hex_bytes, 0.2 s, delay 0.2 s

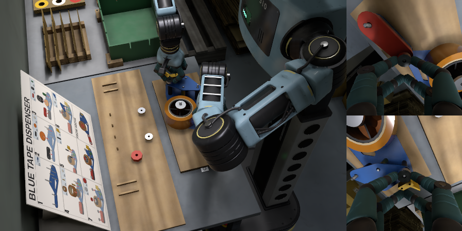R -14 974 921, 2 100 8, -95 0 30, 18, tips 19 -17 130, 19 17 131, -19 5 127, -19 -6 126. L 108 999 755, 3 100 8, -95 0 31, 18, tips 19 17 130, 19 -17 131, -19 -6 127, -19 6 127. Base. Camera 1063, -1 79 61, 100 1 0

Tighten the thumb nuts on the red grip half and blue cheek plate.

80E7A17FE8767FCD60F8F8008008008008008008008008008008008008177A37FF873803D43F93800800800800800800800800800800800800800800800
